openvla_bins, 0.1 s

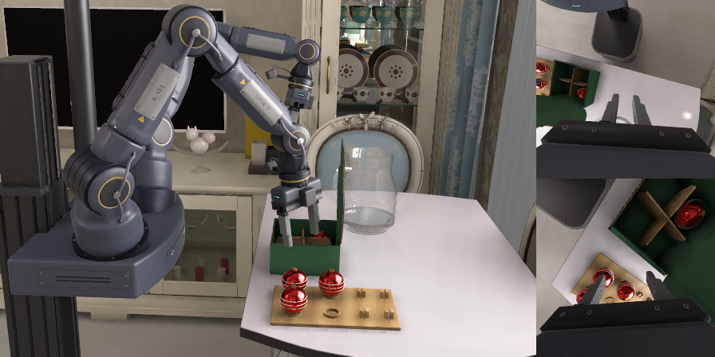R 74 125 1461, 12 95 28, 75 -27 61, 72. L 56 -125 1801, -23 97 8, -12 -11 99, 24. Base. Camera 1413, 1 -96 -29

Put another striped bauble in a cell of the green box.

125 135 110 129 127 132 168 128 128 128 128 128 128 55 128 128 128
